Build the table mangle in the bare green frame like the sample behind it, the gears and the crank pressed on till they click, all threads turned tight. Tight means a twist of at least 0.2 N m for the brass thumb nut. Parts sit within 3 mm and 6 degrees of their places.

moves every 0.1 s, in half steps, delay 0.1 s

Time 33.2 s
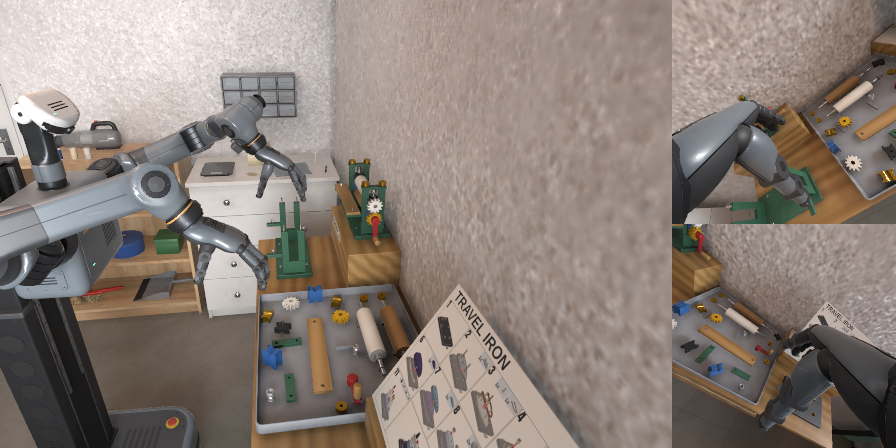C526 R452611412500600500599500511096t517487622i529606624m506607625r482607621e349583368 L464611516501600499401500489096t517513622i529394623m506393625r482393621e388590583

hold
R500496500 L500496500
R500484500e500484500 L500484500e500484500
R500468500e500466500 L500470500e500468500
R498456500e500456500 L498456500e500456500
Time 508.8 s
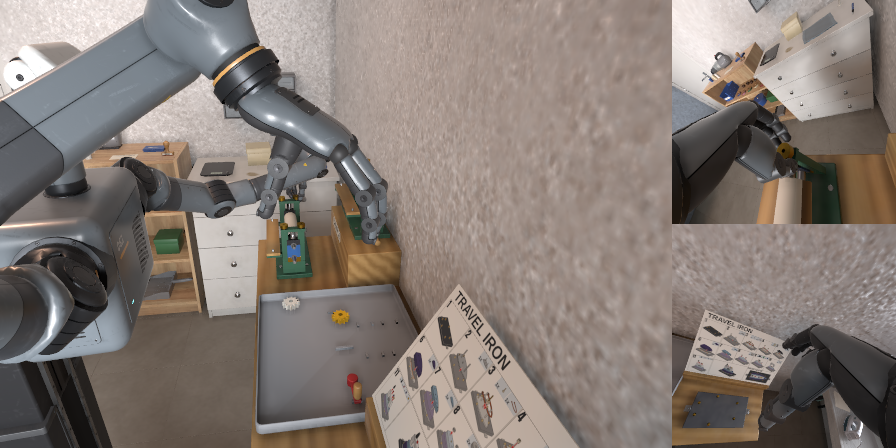C526 R496548347500600500598500479096t517487622i529606623m506607625r482607621e418546294 L466648600500600499568499427025t516474624i525432624m506433624r487460567e419616520

Lt500501500i500504500m500502500
Li500504500m500499500
Lt501493499i500501500m500503499
Lt502479494i500506498m500508497r500500498
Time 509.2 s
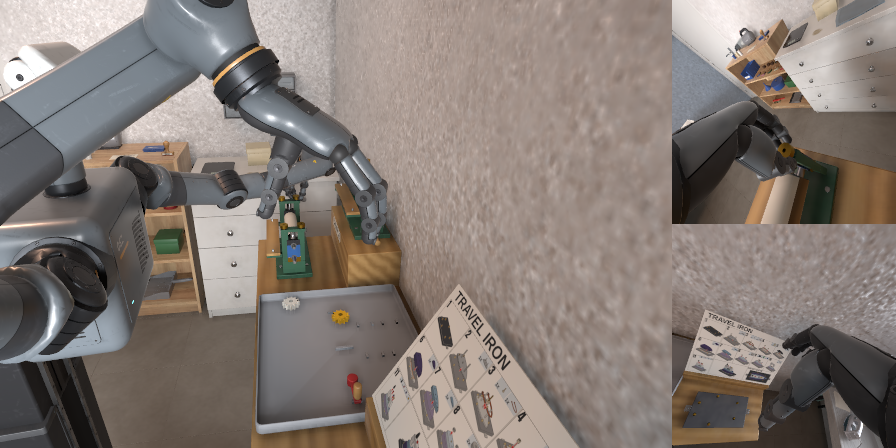C526 R496548347500600500598500479096t517487622i529606623m506607625r482607621e418546294 L466647600500600499581500441021t516473624i525436625m506435625r487460567e426610519

Lt503474492i499508497m500511496r500500497
L498500498t502480494i499507498m500508497
Lt502478492i499509497m500510496r500500497
Li499510497r500500497
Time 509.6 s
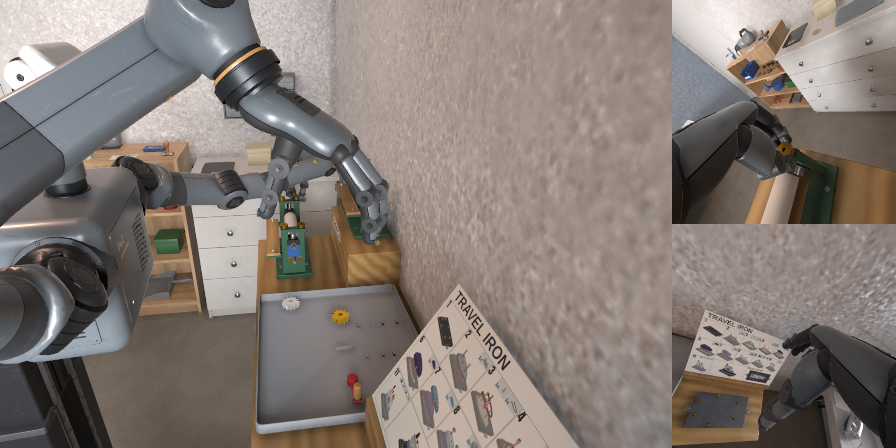C526 R496548347500600500598500479096t517487622i529606623m506607625r482607621e418546294 L466647600499600499580500440017t517470624i525436624m506436624r487460564e426610519

Lt503475490i499511496m500512495
Lt503472489i499513496m500513494r500500497
Lt503470488i499514495m500514494
L496500500500512500500r500499497
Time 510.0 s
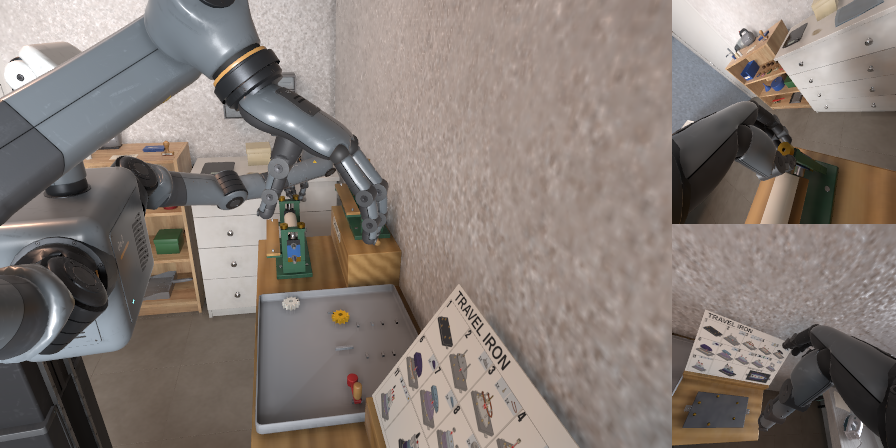C526 R496548347500600500598500479096t517487622i529606623m506607625r482607621e418546294 L466648600499600499580500440017t517469623i525436624m506437624r487460560e426610519

L496500500500534498500
L496500502500564498500r500499498e415560518
L496500502500592498500
L496500500500610500500
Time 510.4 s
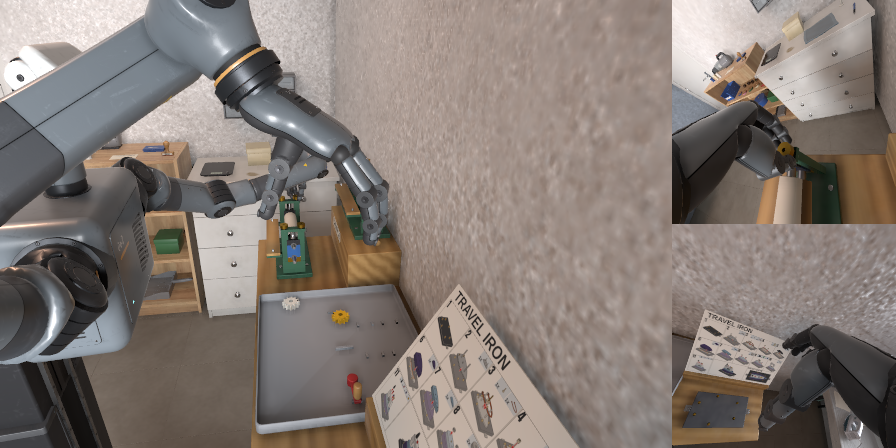C526 R496548347500600500598500479096t517487622i529606623m506607625r482607621e418546294 L466648600500600499556499417017t516470623i525437624m506437624r487459558e416618521

L496500500500618500500r500499499
L496500502500618500500
L498500500500618500500
L498498500500618500500
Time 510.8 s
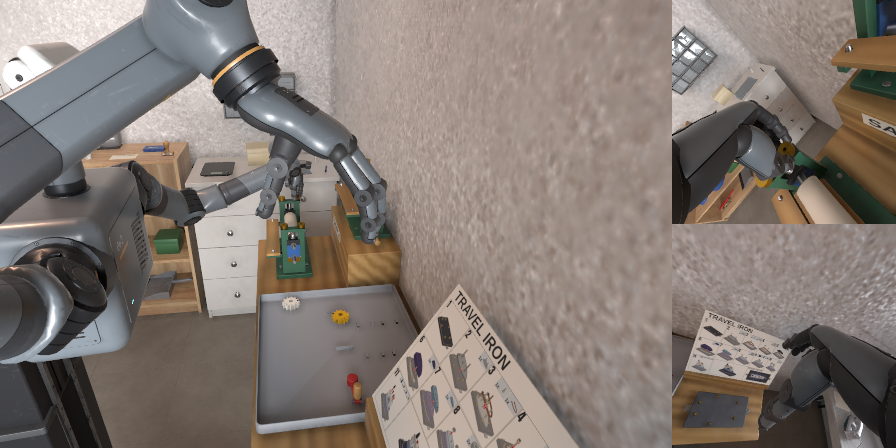C526 R496548347500600500598500479096t517487622i529606623m506607625r482607621e418546294 L465648600499600499475499403016t515469623i525436624m506439624r486458557e393626523

L498500500500618498500
L498500500498618498500
L498498500498618498500
L498498500500606498500t502485496i499508498m500506498
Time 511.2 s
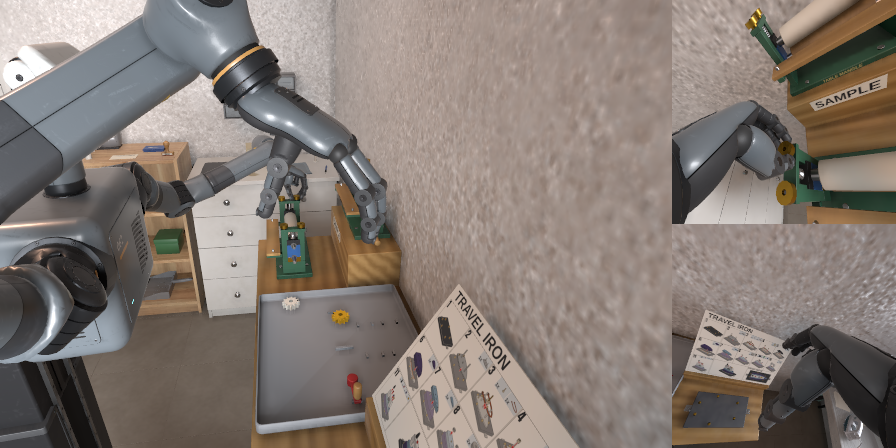C526 R496548347500600500598500479096t517487622i529606623m506607625r482607621e418546294 L465648600499600499410498456016t515468623i525435624m506438624r486458556e384621527

L500498500500588498500t500501500i500501500m500501500
L500498498500558498500t500501500i500499500m500499500
L498498498500526498500t500501500i500499500
L498498498500492500500t500501500i500498500m500498500
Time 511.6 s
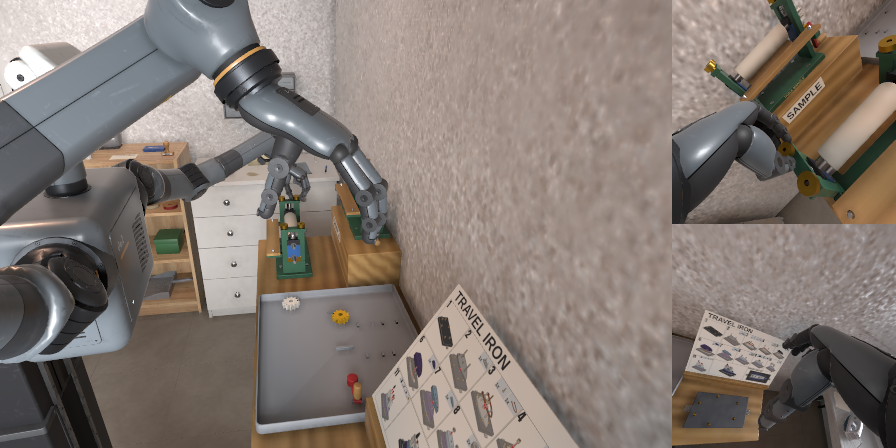C526 R496548347500600500598500479096t517487622i529606623m506607625r482607621e418546294 L466648600500600499401500510020t515471624i525434624m506437624r486458556e395609531

L500498500500460500500t500502500i500497500m500498500
L500500500500430500500t501506500i500495500m500495500r500501504
L500500498500404500500t501505500i500497500r500502506
L500500498500390500500t501503500i500499500r500502508
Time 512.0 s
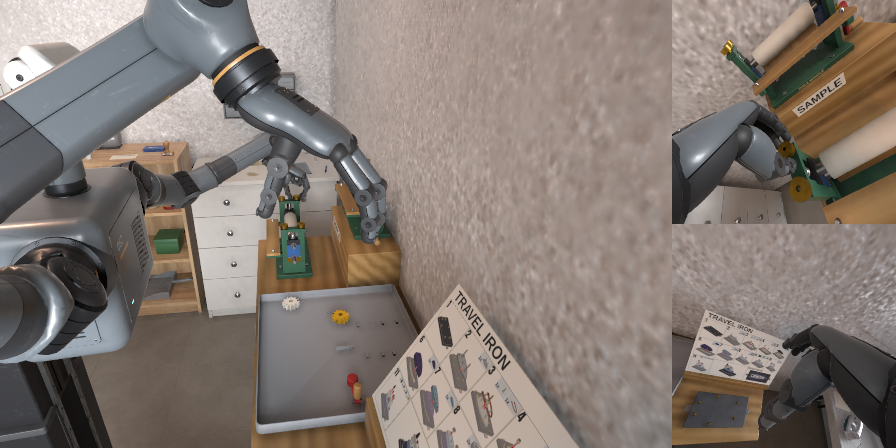C526 R496548347500600500598500479096t517487622i529606623m506607625r482607621e418546294 L465648600499600499404499474027t516475624i526430625m506433624r487458558e388615530

L502498498500386500500i500501500
L504500500500386500500r500500504e523534481
L504500502500384500500
L504500500500384500500
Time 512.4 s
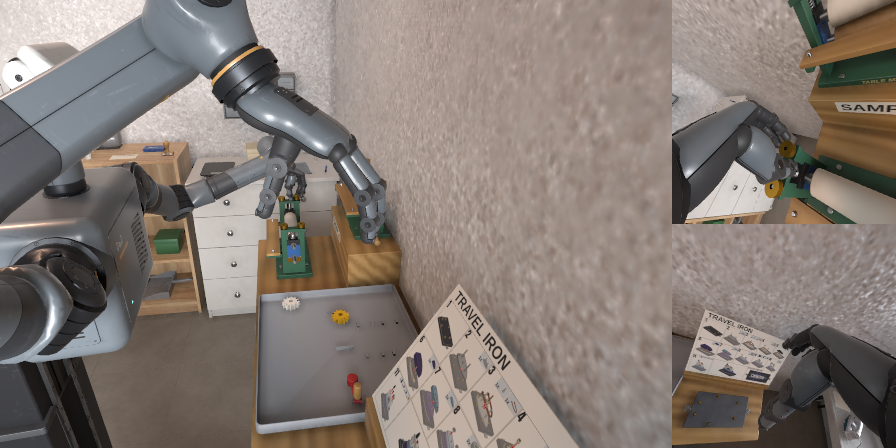C526 R496548347500600500598500479096t517487622i529606623m506607625r482607621e418546295 L465648600500600498455499411030t516477624i526430625m506431624r487460565e384623526

L504500500502384500500r500500501
L502500500500384502500
L502500502500384502500
L500498500500396502500t501495500i500505500m500505500
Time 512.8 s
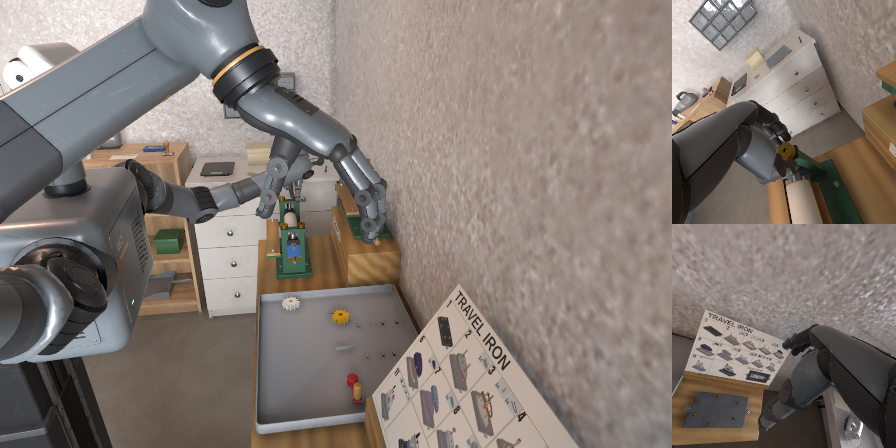C526 R496548347500600500598500479096t517487622i529606623m506607625r482607621e417546295 L466647600501600499538499408030t516477624i526430625m506431624r487460567e403624523

L500498498500416502500
L500498498498444502500t500495500i500505500m500505500
L498498500500474502500t500501500i500505500m500505500
Li500505500m500501500
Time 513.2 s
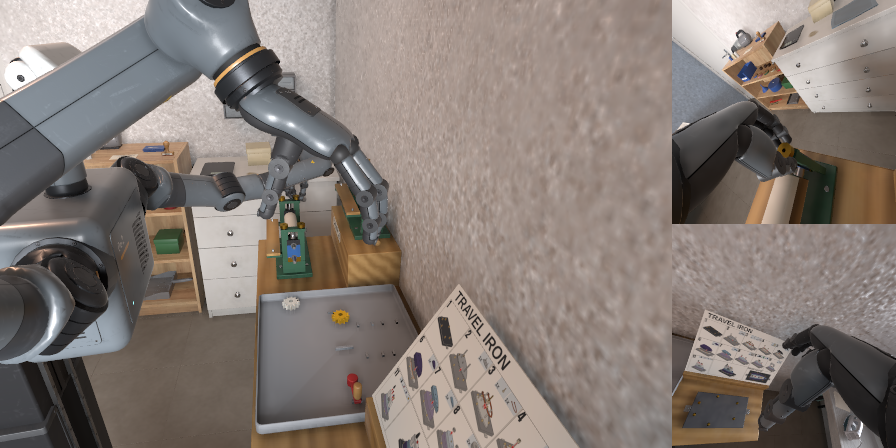C526 R496548347500600500598500479096t517487622i529606623m506607625r482607621e417546294 L466647600501600499580499440021t517473624i525435625m506435625r487460567e424612519

Lt500499500i500501500
Lt501485496i500504498m500504498r500500499
L500500498498514500500t502474492i499508497m500510496r500500497
L500500498498538500500t502479494i499507498m500508497
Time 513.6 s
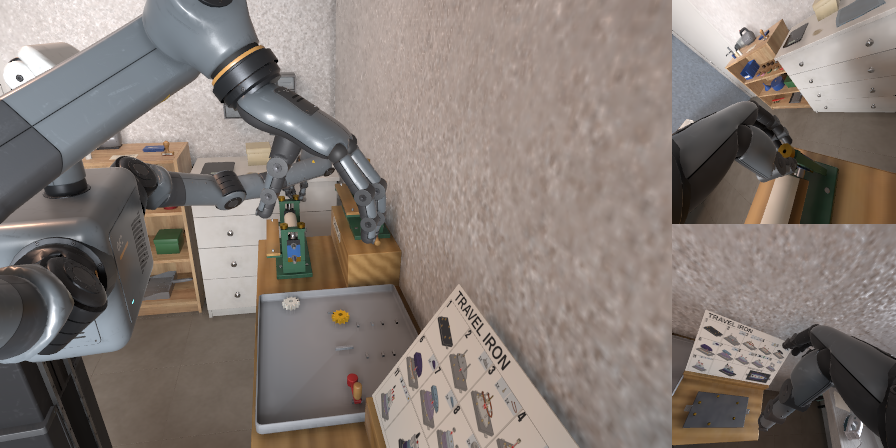C526 R496548347500600500598500479096t517487622i529606623m506607625r482607621e417546295 L466647600500600499580500440019t517472623i525437624m506437624r487460566e425611519

L498500500500568500500t502481494i499509497m500509496r500500497e413556518
L496500500500594500500t502480494i499510497m500510496r500500497
L496500498500610500500t502476492i499511496m500511495r500500497
L498500500500616498500t502473490i499513496m500512495r500500497
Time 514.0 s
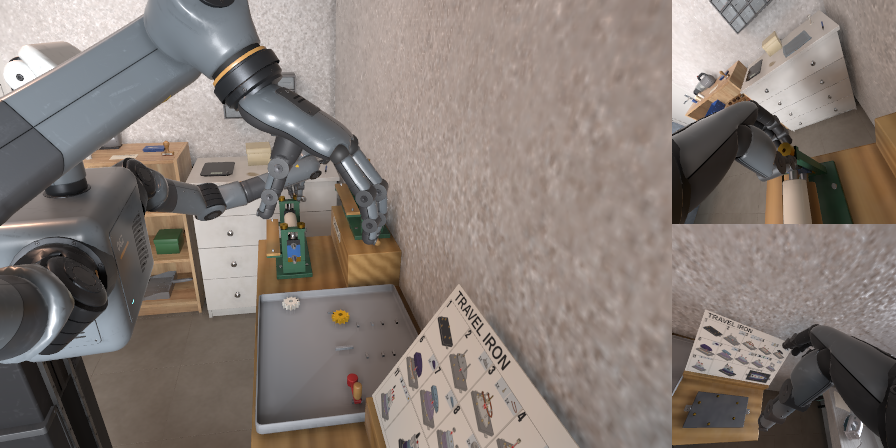C526 R496548347500600500598500479096t517487622i529606623m506607625r482607621e418546294 L466648600500600499536499407017t518471623i525437624m506437624r487460562e409621522

L498500500498616498500t502471488i499514495m500513494r500500497
L496500500498616500500e413496514
L496500500500616500500m500514494r500499497
L496500500500616498500t502472489
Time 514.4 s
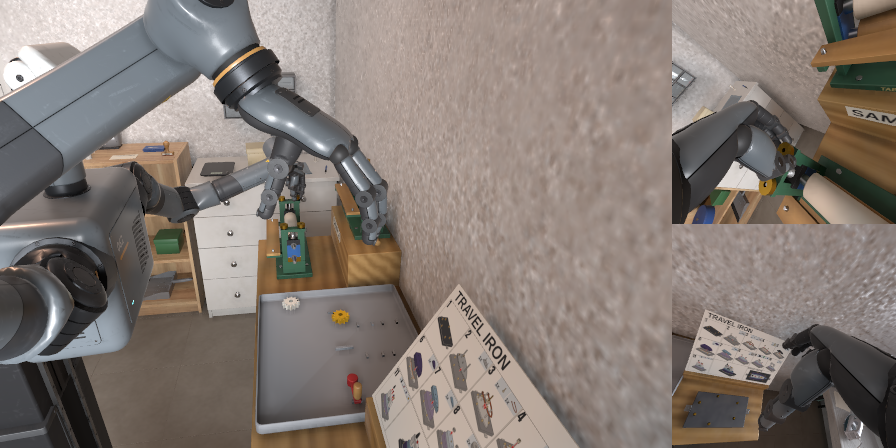C526 R496548347500600500598500479096t517487622i529606623m506607625r482607621e418546294 L466648600499600499453498412016t517469623i525437624m506437624r487460559e388624525

L496500502498614498500
L496500502498612498500t502473489r500499499
L498498502500602498500t501484495i499508497m500508496
L498498502500586498500t500499500i500501500m500501500r500500501
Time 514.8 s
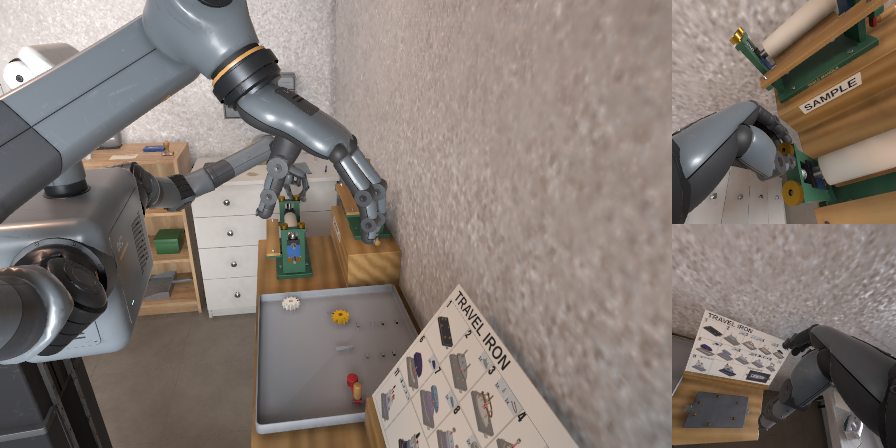C526 R496548347500600500598500479096t517487622i529606623m506607625r482607621e417546295 L465648600499600499403499475016t517469623i525437624m506437624r487458557e385617529

L498498502498560498500t500501500i500499500m500499500r500501501
L498498502498528500500t500501500i500499500m500499500
L500500500498494500500t500501500i500499500m500498500
L500500500500462500500t500502500i500498500m500497500
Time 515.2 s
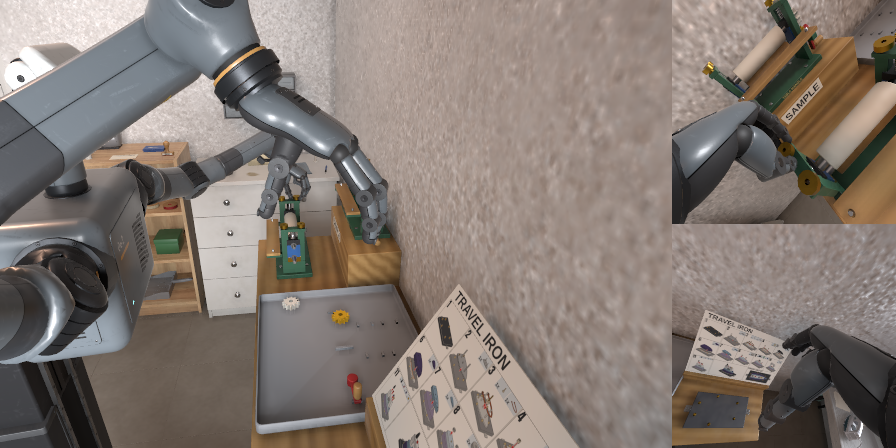C526 R496548347500600500598500479096t517487622i529606623m506607625r482607621e417546295 L466647600500600499401500510021t517472624i525435625m506435624r487459558e395608532

L498500500500434500500t500505500i500495500m500495500r500501503
L498500498500410500500t500504500m500497500r500501505e437552481
L500500498500396500500m500498500r500501506
L504500498500388500500r500500505
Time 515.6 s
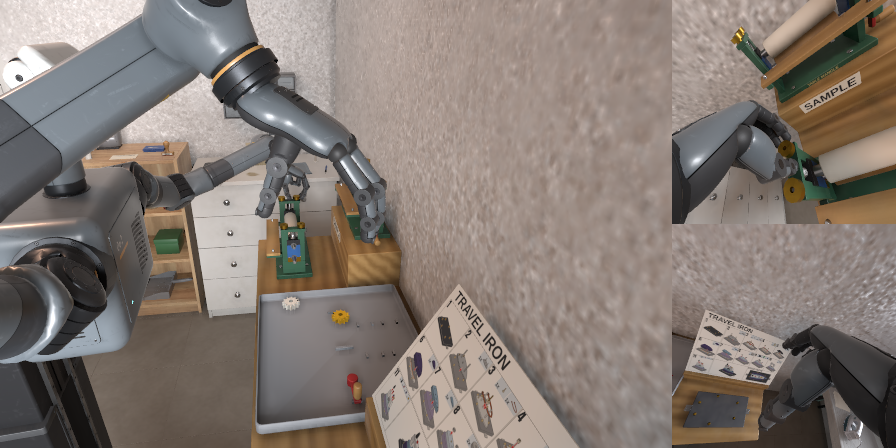C526 R496548347500600500598500479096t517487622i529606623m506607625r482607621e418546295 L465647600499600499409499458029t517476624i526430625m506431625r487460561e384616529

L506500500500386500500r500500504
L504500500500386500500
L504500502500384500500
L502502502500384500500r500500501
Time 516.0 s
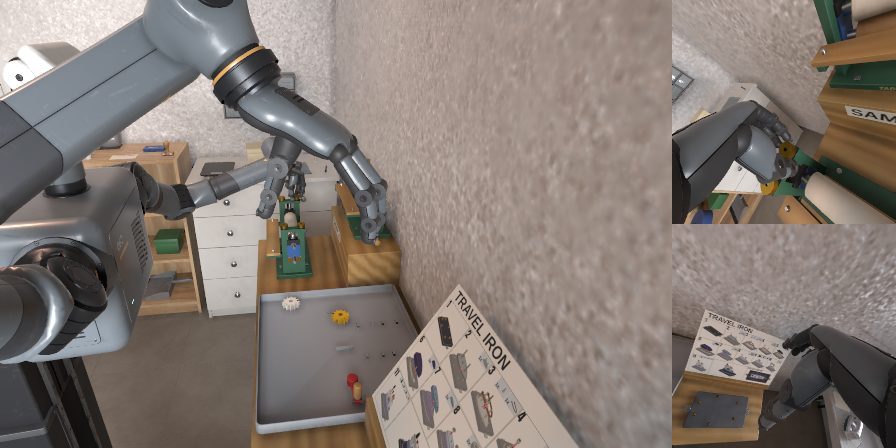C526 R496548347500600500598500479096t517487622i529606623m506607625r482607621e418546294 L465647600500600498471499404030t517477624i526430625m506430625r487460566e385623526

L502500500500384502500
L502500500500384504500
L502498500500392504500t500495500i500505500m500504500
L500498498500410502500m500505500
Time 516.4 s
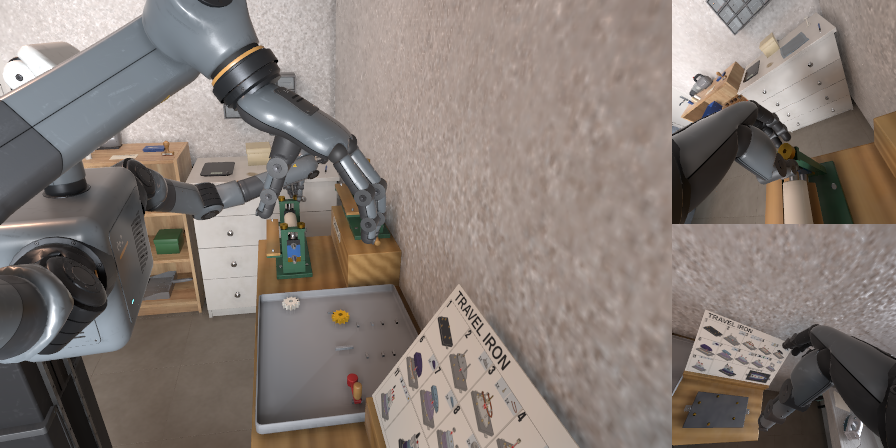C526 R496548347500600500598500479096t517487622i529606623m506607625r482607621e418546294 L466648600501600499553499415030t517476624i526430625m506431625r487460567e407621523

L498498498500436502500t500495500i499505500m500505500
L498498498500468502500t500496500i499506500m500505500
Lt500501500i499505500m500505500
L498500500t499500500i500501500m500501500
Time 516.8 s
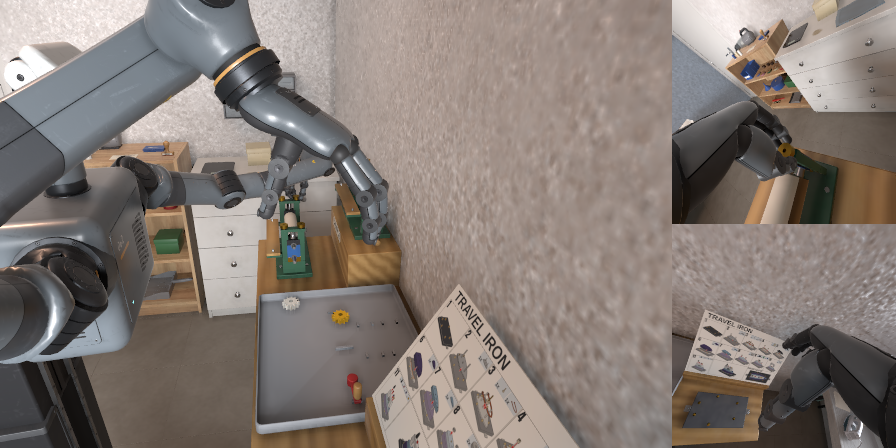C526 R496548347500600500598500479096t517487622i529606623m506607625r482607621e418546294 L466647600500600500581500441020t517472624i525436625m506436625r487460567e424610520

Lt500490497i500504498m500504498r500500499
L500500498498510500500t502477493i499509497m500508496r500500497
L500500498500532500500t504467487i499514494m500513493
L498500500500560500500t503470488i499515495m500514494r500500497
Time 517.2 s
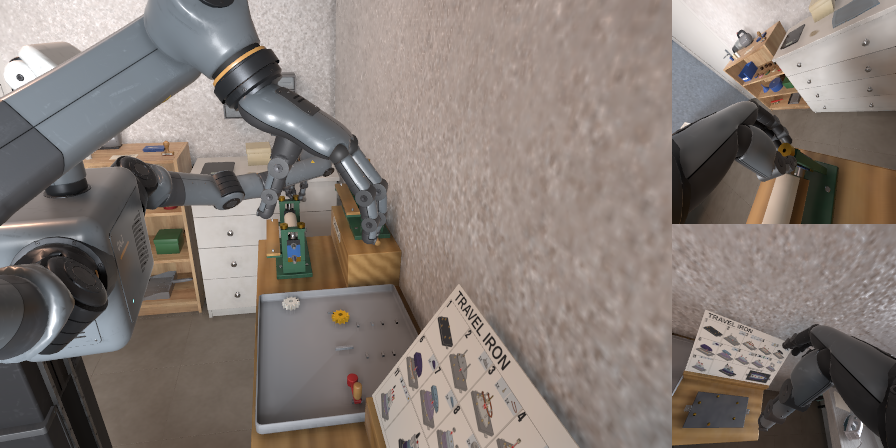C526 R496548347500600500598500479096t517487622i529606623m506607625r482607621e418546294 L466648600500600499577499436017t517470623i525437625m506437625r487460565e423611520

L498500500500590498500i499516494m500515493r500500497e391558521
L498500500498608498500r500500497
L498500500500614500500i499515495r500500497
L498500500500616500500
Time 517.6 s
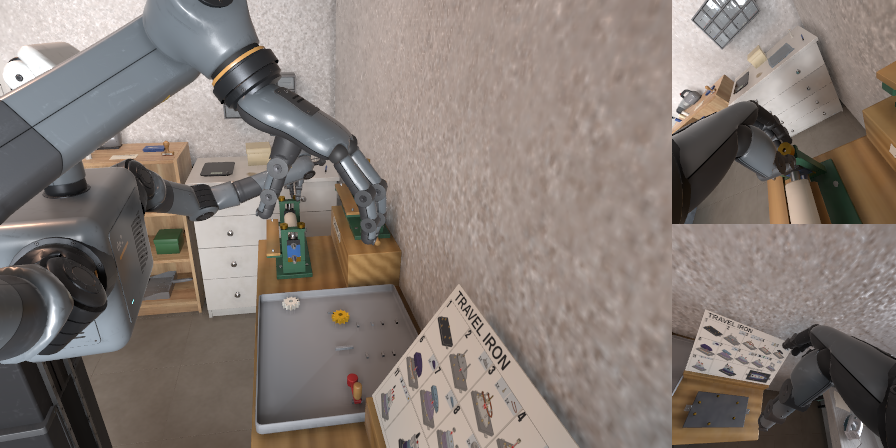C526 R496548347500600500598500479096t517487622i529606623m506607625r482607621e418546294 L466648600500600499520499402016t517469623i525438624m506437624r487460561e403622524

L498500500500616500500m500514494r500499497e407498512
L498500500498616498500
L496500500498616498500
L498500502500616498500i499516494r500499498
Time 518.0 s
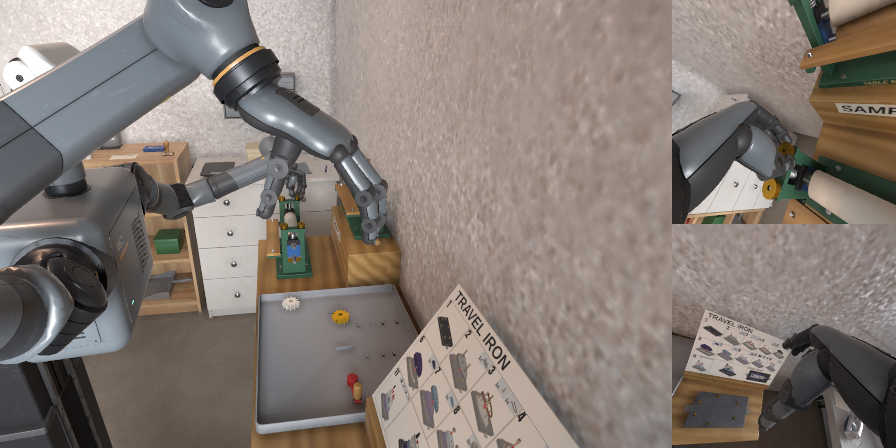C526 R496548347500600500598500479096t517487622i529606623m506607625r482607621e418546294 L466648600499600499439498421016t517469623i525437625m506437624r487459558e384622526

L498500502500614498500
L498498502498606498500t502481494i499511497m500510496r500499499
L498498502498590498500t500495499i500502499m500503499r500500501
L500498502500566498500t500501500i500499500m500499500r500501501
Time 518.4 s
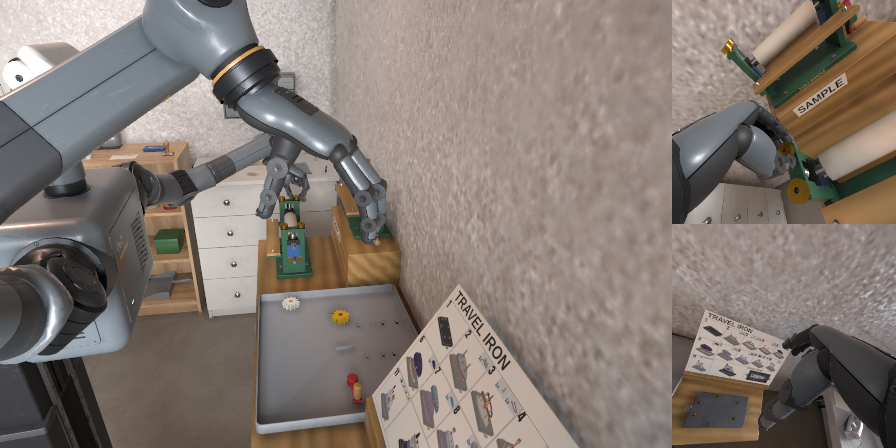C526 R496548347500600500598500479096t517487622i529606623m506607625r482607621e418546294 L466648600500600499401500489016t517469623i525437625m506437625r487458557e387614530

L500498500500534500500t500501500i500498500m500499500r500501501
L498498500500502500500t500501500i500498500m500498500
L498500500500468500500t500501500i500498500m500498500
L500500500498440500500t499504500i500495500m500495500r500500502
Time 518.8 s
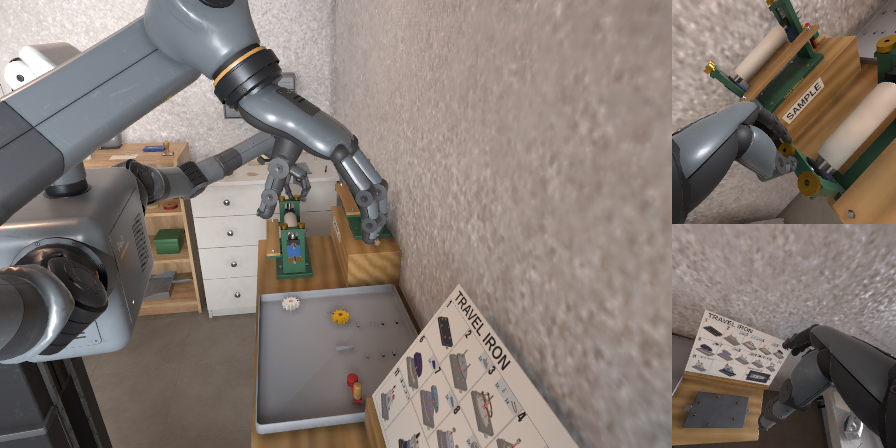C526 R496548347500600500598500479096t517487622i529606623m506607625r482607621e418546294 L466647600500600499400500506021t517472624i525434625m506434625r487459558e394608532

L500500500498414500500r500501505
L500500498500398500500m500497500r500501506e447546482
L502500498500390500500r500500506
L504500498500386500500r500500504
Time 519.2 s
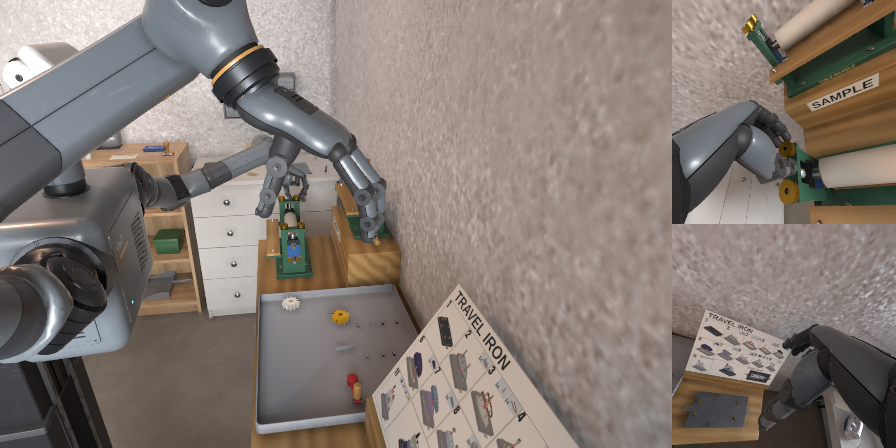C526 R496548347500600500598500479096t517487622i529606623m506607625r482607621e418546295 L465647600500600499417499444029t517475624i526430625m506430625r487460563e382617529

L504502500500384500500
L504500502500384500500
L502500502500384502500r500500501
L502500500500384502500
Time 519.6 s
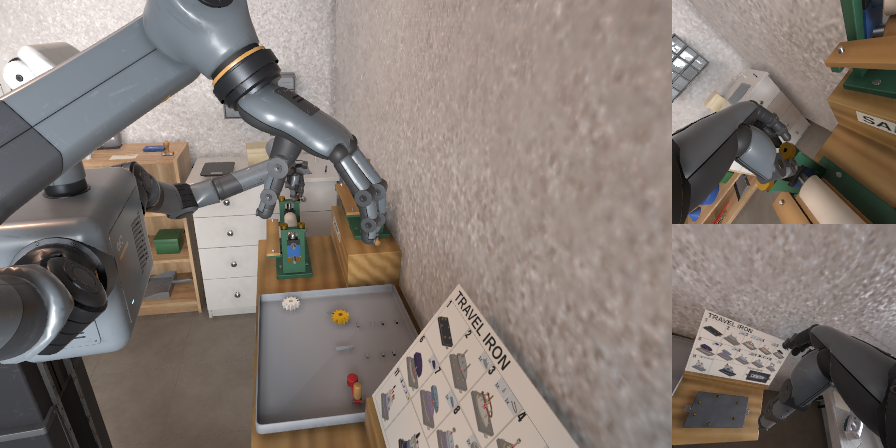C526 R496548347500600500598500479096t517487622i529606623m506607625r482607621e418546294 L466647600501600498488499401030t517476624i526430625m506430625r487460566e387622526

L502500500500384502500
L502500500500390504500t500497500i500504500m500504500
L500498500500406504500t500495500i499506500m500506500
L498498498500430502500
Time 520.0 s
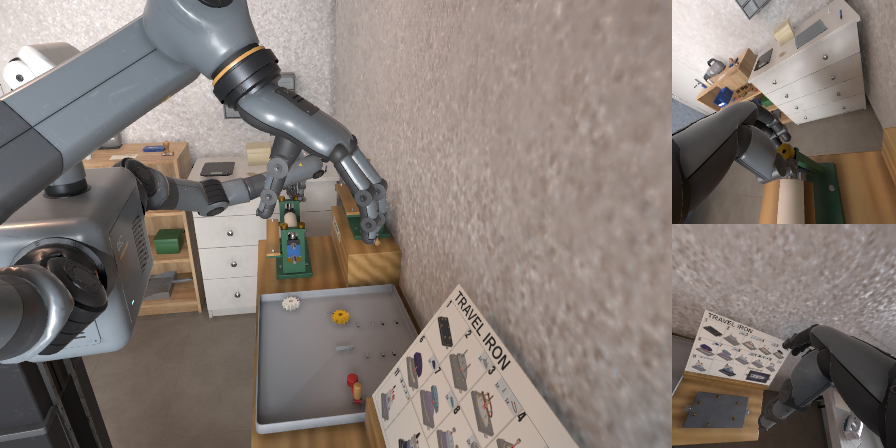C526 R496548347500600500598500479096t517487622i529606623m506607625r482607621e418546294 L466648601501600499564499423027t517475624i525432625m506431625r487460567e411618523

L498500496498462502500t500499500i499506500m500502499
Lt500502500i499506500
Lt500499499i500502499m500502499
L498500498500500500500t501489497i500505498m500508498r500500498
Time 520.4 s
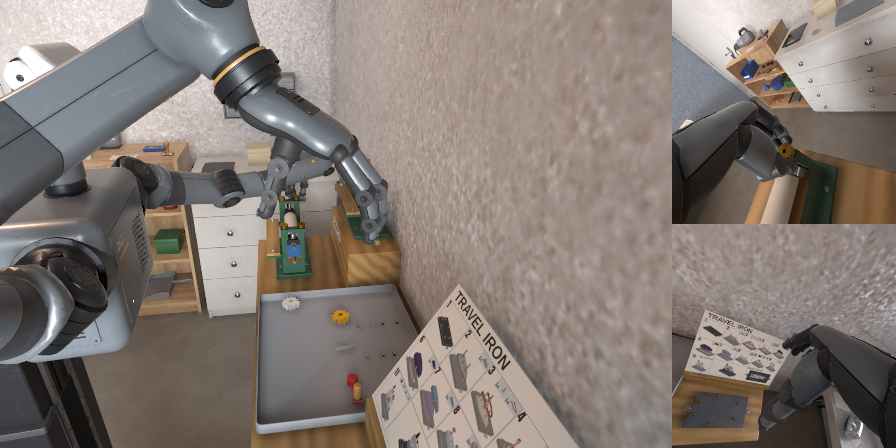C526 R496548347500600500598500479096t517487622i529606623m506607625r482607621e418546294 L466647600500600499580499440022t516474624i525437626m506433625r487460567e424610520

Lt502479494i499509496m500512496r500500497
Lt502483495i499508497m500508497
L498498498500506500500t502481495i499510497m500508497r500500497
L498498500500526500500t502480494i499511497m500509497r500500497
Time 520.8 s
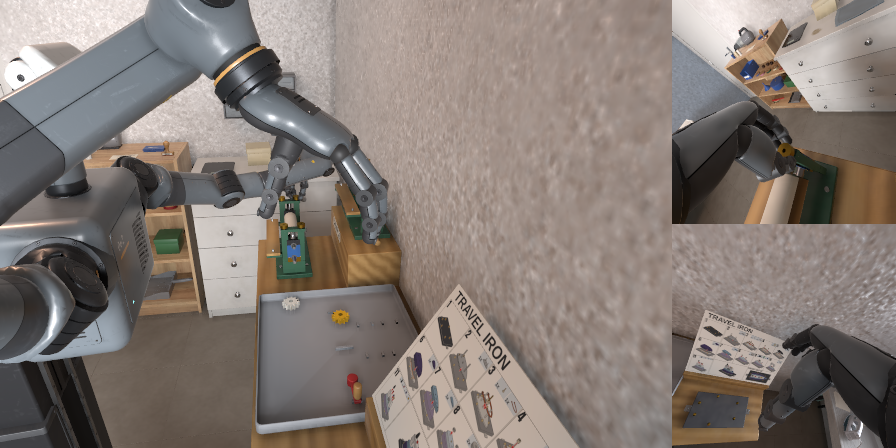C526 R496548347500600500598500479096t517487622i529606623m506607625r482607621e418546294 L466648600500600499580499440017t517470623i525437624m506437624r487460564e423610520

L498498500500552500500t502477493i499513496m500510496
L498498500500584500500t502480493i499512496m500509496r500500497e395552523
L498500500500606500500t502478492i499513495m500510495
L498498498500614500500t503475491i499514495m500512495r500499497
